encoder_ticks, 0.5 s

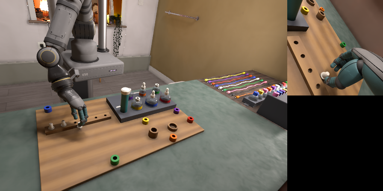R joints 13 36 -24 112 86 39 -118, 469 -172 793, 0 1 -100, 97 25 0, 25, tips 13 21 104, 18 58 105, 4 58 105. Torso joints 496. Base. Camera 919 -292 1177, -64 57 -51, 60 79 13
2198,2455,1775,3326,3025,2491,706,25,13,21,104,18,58,105,4,58,105,496,0,0,2048

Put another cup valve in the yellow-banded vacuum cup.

2209,2481,1789,3324,3063,2486,664,25,13,21,104,18,58,105,4,58,105,496,0,0,2048
